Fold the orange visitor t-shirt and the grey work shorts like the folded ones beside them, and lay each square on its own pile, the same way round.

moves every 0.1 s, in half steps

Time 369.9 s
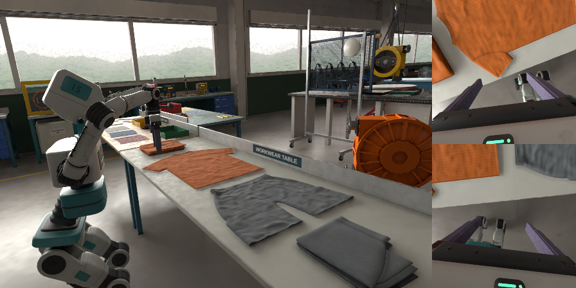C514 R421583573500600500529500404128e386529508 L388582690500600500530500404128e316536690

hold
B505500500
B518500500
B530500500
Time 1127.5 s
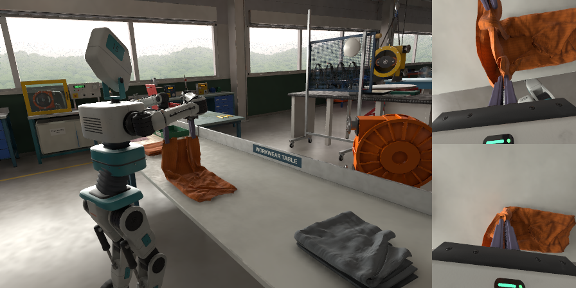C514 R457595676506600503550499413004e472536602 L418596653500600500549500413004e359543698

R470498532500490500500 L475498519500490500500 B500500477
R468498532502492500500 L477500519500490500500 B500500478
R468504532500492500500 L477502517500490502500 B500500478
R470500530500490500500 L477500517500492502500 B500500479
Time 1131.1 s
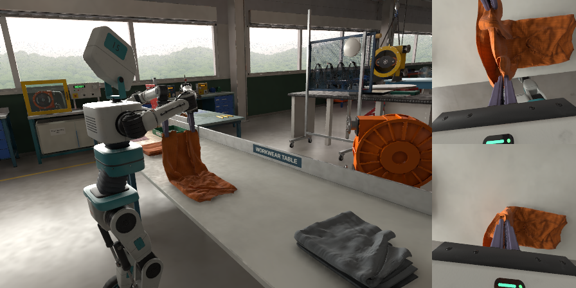C514 R457583671506600504554500416004e459529596 L420583647500600500554500416004e370531703

R519478461 L519476461
R522484458 L522482458
R525486455 L527486455500500498500
R527488453 L527490453
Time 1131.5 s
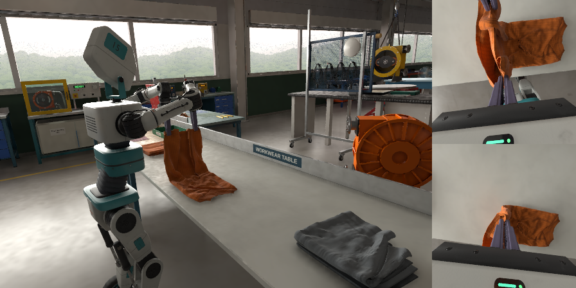C514 R462580662506600504554500416004e466527587 L425580637500600500554500416004e378527696

R527492453 L527494455
R527500457 L527500457
R524506458 L524506458
R524514460 L524512460
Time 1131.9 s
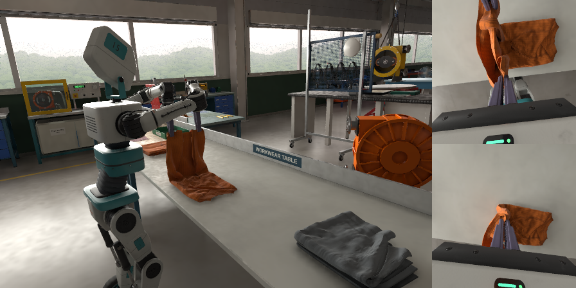C514 R468580652506600504554500416004e472528578 L430580628500600500554500416004e386525688

R523520462 L523520462
R523528462 L523528464
R521534464 L523534464
R520538468 L520538468
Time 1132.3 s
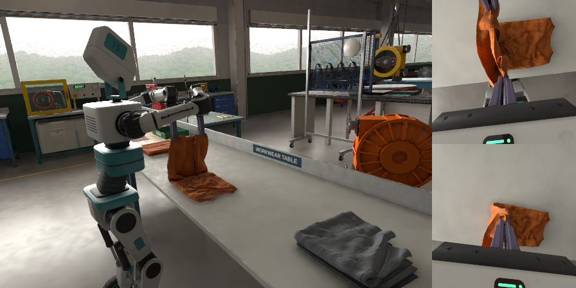C514 R473587644506600504554500416004e477531569 L435587620500600500554500416004e392528682

R517538473 L517536473
R513534478 L513532478
R510526484 L510528482
R507520489 L507520489
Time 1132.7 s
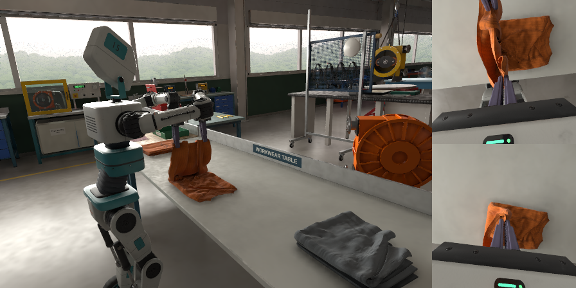C514 R476593640506600504554500416004e480535564 L438594615500600500554500416004e396531678

R503512495 L504512493
R502506499
L500502500
hold
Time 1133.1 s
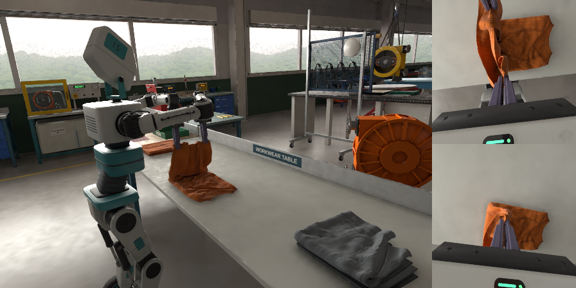C514 R476595640506600503554500416004e480536563 L438595615500600500554500416004e396532677

R500498500
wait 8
R500500502 L500500502 B500500499
B500500498
R497500503500498500500 L500500502500498500500 B500500496
R497500505 L499500504 B500500493
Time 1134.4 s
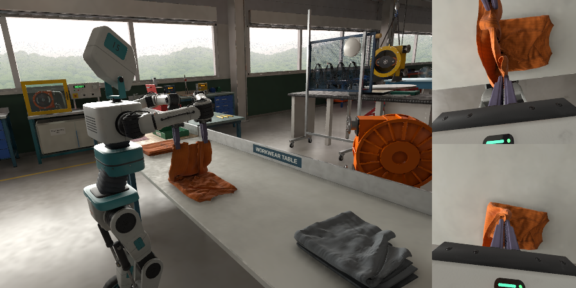C514 R476595639506600503554500416004e480536563 L439595615501600500554500416004e397532677

R496500507 L499500506 B500500491
R496500509502498500500 L497500505500498502500 B500500490
R493500513502496500500 L496500507500496502500 B500500488
R492500517500496500500 L495500511500496500500e491492510 B500500486
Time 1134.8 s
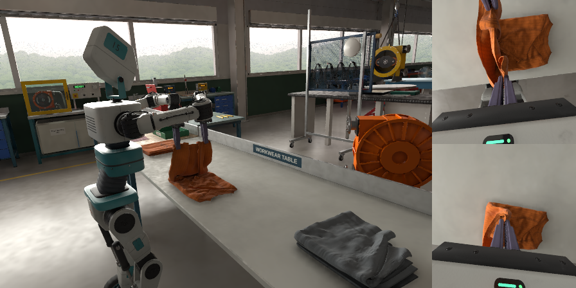C514 R477595638506600504553500415004e479536560 L439595614500600500553500415004e399533677

R492500519500496500500 L493500513500496500500 B500500485
R489500522500494500500 L492498515500494500500 B500500484
R488500526500494500500 L494500515500494500500 B500500482
R488500526500494500500 L494500517502494500500 B500500481
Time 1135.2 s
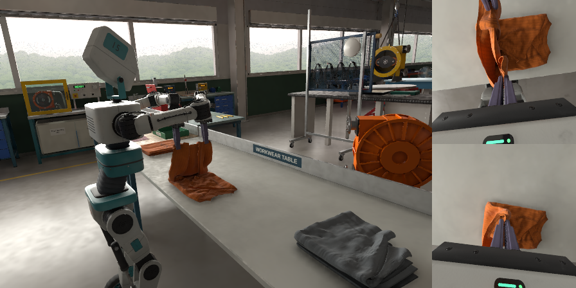C514 R478595637506600503552500414004e476536560 L439595613500600500552500414004e402531678

R487500528500494498500 L493500519502494500500 B500500480
R487500530502492499500 L491500521500492500500 B500500479
R486500532500492500500 L491500522500492500500 B500500478
R484500535500492500500 L491500522500492500500 B500500477
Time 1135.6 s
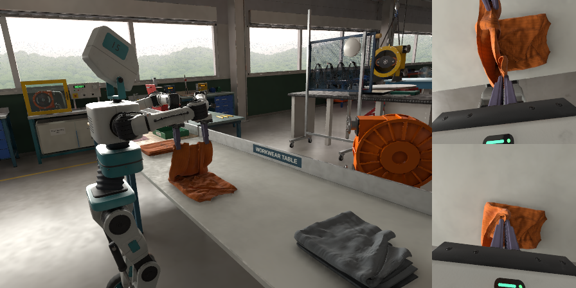C514 R478595635506600504551500414004e473536558 L440595612500600500551500414004e406531679

R483500537500492500500 L490500524500492500500 B500500477
R483500537502492500500 L490500524500492502500 B500500476
R483500537502490500500 L490500526500490502500 B500500476
R483500537500490500500 L490500526500490500500 B500500476
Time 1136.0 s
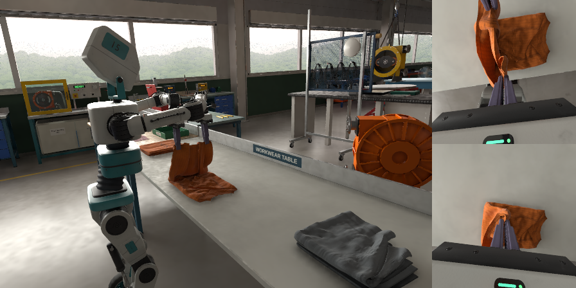C514 R478595635506600504551500414004e469536558 L440595612500600500550500414004e410532681

R481500539500492500500 L490500526500492500500 B500500476
R481500539500490498500 L490500526500492500500 B500500477
R483498539500490498500 L490500526502490500500 B500500477
R483498539500492500500 L490498526502490500500 B500500477
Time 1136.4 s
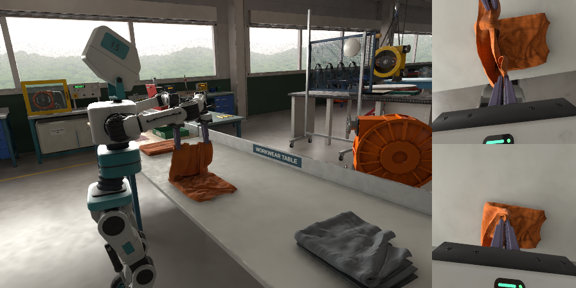C514 R478595635506600503551500414004e464536558 L440595612500600500550500414004e414532682

R483500537500492500500 L492498525500492500500 B500500478
R483500537502490500500 L490500524500492500500 B500500480
R486500536502492500500 L490500524500490500500 B500500481
R484500533500492500500 L491500522500492500500 B500500481
